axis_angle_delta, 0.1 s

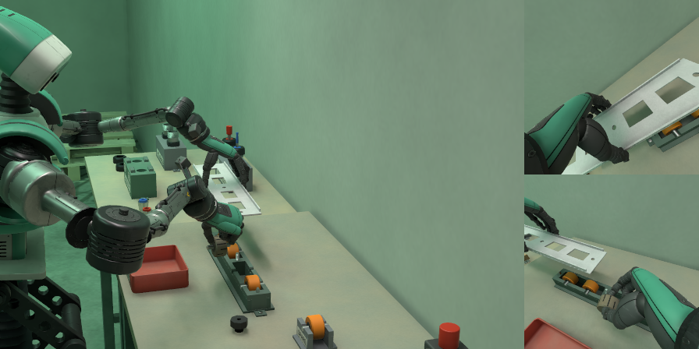R 452 -55 115, -5 53 -85, 100 9 0, 11, tips 15 29 124, 15 64 125, 7 45 63, -10 42 56, -22 41 52. L 523 205 153, 1 -2 -100, -100 2 -1, 84, tips 16 2 125, 21 -97 125, 4 -97 125, -12 -97 122, -27 -94 108. Base. Camera 89 -1733 796, 25 92 -30, 96 -26 1

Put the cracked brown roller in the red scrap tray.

right position: -4.9 2.6 -0.2; rotation: 0.38 0.13 0.92 5.8; gripper: 0.0; thumb: 0.2 2.0 -0.7; index: 0.3 -2.0 -0.7; middle: 0.0 0.0 0.0; ring: -0.1 0.1 -0.1; little: 0.0 0.0 0.0
left position: -0.1 0.0 0.1; gripper: 6.9; thumb: 0.0 -4.0 -0.3; index: -0.1 2.3 0.1; middle: 0.1 1.3 0.0; ring: 0.0 0.6 0.1; little: 0.0 -0.1 -0.1
base: 0.0 0.0 0.0
